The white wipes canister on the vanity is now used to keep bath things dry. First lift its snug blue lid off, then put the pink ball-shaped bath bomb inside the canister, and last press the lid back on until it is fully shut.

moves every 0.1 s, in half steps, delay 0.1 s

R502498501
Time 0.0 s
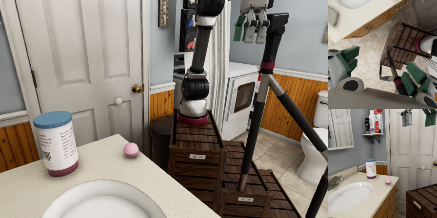C522 R567509410501600500507499600112

R494500501
R484504500
R460510497
R435518495
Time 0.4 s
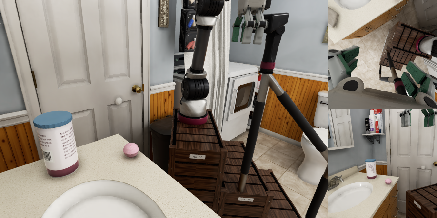C522 R565510410501600501507499600112

R412524492
R399528491
R393530493
R393530493
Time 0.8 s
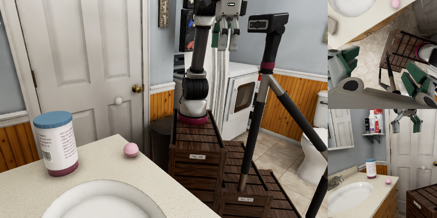C522 R546516408502600501507499600112

R393530491
R393530491
R393528491499500504500
R393528493
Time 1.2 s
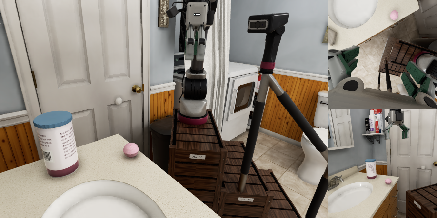C522 R524522406502600500507499600112

R393530491
R393530491
R393530491
R393528493
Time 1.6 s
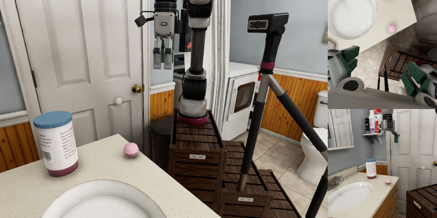C522 R501529404501600500507500600112

R393528493
R393528491
R393530491
R393530491
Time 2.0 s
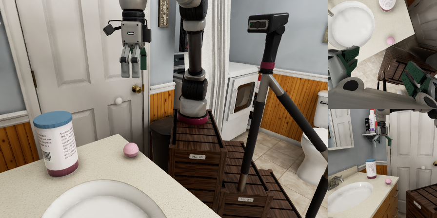C522 R482534403501600500507500600112

R395530490
R393530491
R393530493
R393530493
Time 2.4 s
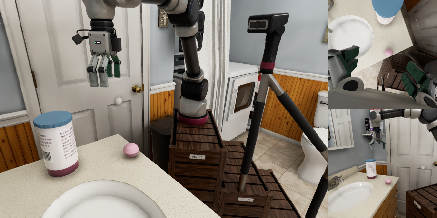C522 R457542400501600500507500600112

R395530490
R393530491
R395532492
R395536492
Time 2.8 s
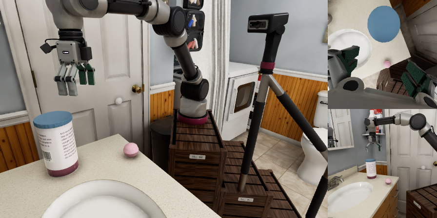C522 R437548399501600500507500600112

R412548492
R435562493
R464560494
R483546498
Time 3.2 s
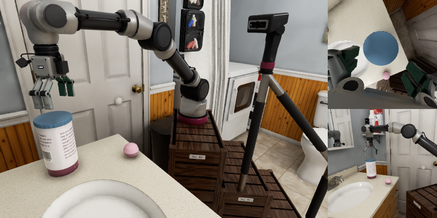C522 R418560397501600500507500600112

R496522499
hold
R504498501
hold
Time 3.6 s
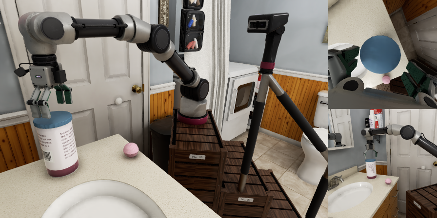C522 R416565396500600500507500600112

hold
R500498502
R500504500
R498506499
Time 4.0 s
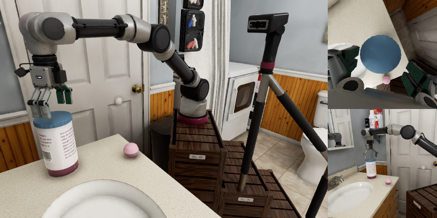C522 R416565396500600500507500600112

R499508496
R498508499
R500508498
R498506499
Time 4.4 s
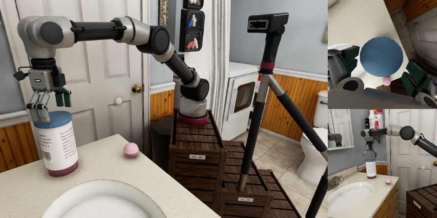C522 R415568395500600500507500600112

R499506496
R500506498
R500506500
R500506502
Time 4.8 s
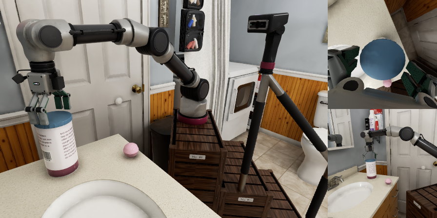C522 R415570395500600500507500600112

R502508501
R503508503
R503506503
R502508501
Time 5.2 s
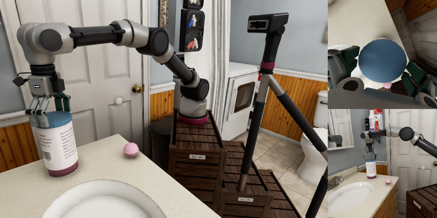C522 R415572395500600500507500600112

R502510500
R502496501500500500490
R502496501500500500460
R502496501498500500460
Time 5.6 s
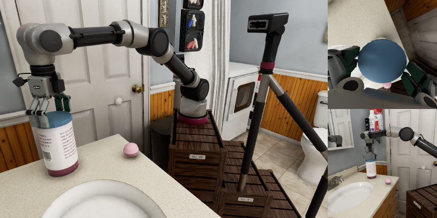C522 R415572395500600501507499600112

R503496503498500500460
R502496501498500500460
R502498501498500500460
R502496501498500500510
R502492501
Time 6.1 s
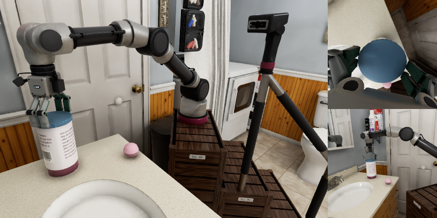C522 R415572395500600501507499600110

R500486502
R500482502
R502478501
R504486501498500500500
R502494501
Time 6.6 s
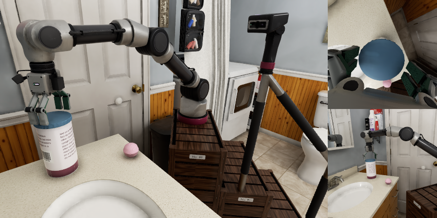C522 R415569395500600500507500600112

hold
hold
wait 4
R505494503
R505492505
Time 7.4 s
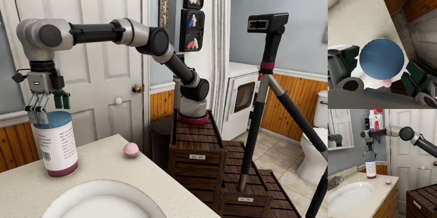C522 R415569395500600499507501600112

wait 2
R502496501
hold
R502498500
R499502496
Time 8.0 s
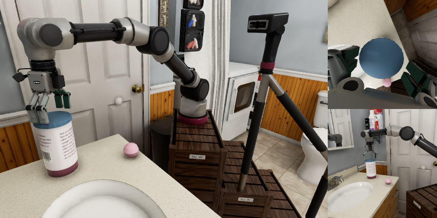C522 R415569395500600499507501600112

R499506496
R500508500
R500506502
R502506501
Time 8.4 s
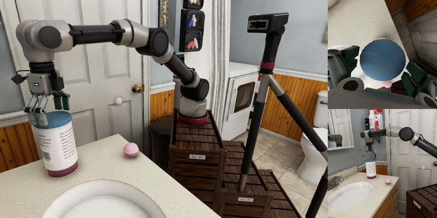C522 R415570394500600499507501600112

R502506501
R502508501
R502510501
R502496501
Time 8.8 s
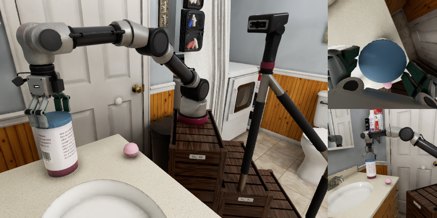C522 R414572394500600500507500600112

hold
hold
hold
hold
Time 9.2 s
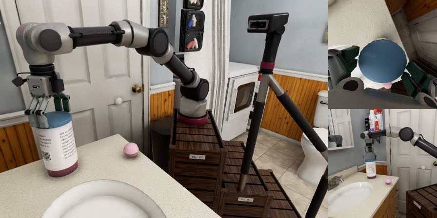C522 R414572394500600500506500600112

hold
R502490501
R500486500
R500484500
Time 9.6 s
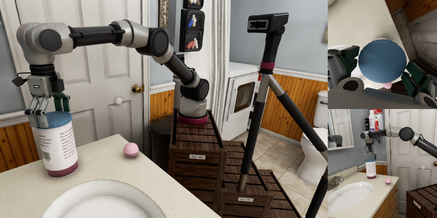C522 R414571394500600500507500600112

R500486502
R502490501
hold
hold
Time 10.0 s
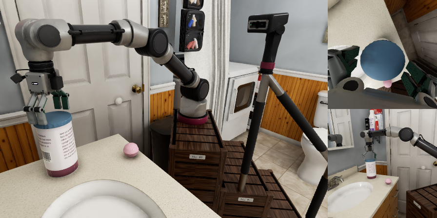C522 R414569394500600499507501600112

hold
R505498503
R505500505
R505504503
R503506503
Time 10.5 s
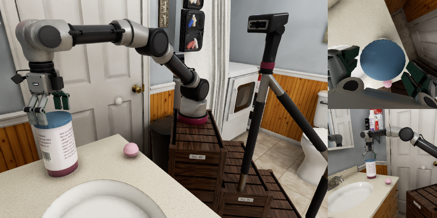C522 R414570394500600500507500600112

R502508501
R502506501
R502506501
R502506501
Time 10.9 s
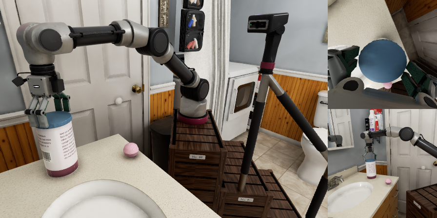C522 R415572394500600500507500600112

R502508501
R502506501
hold
hold
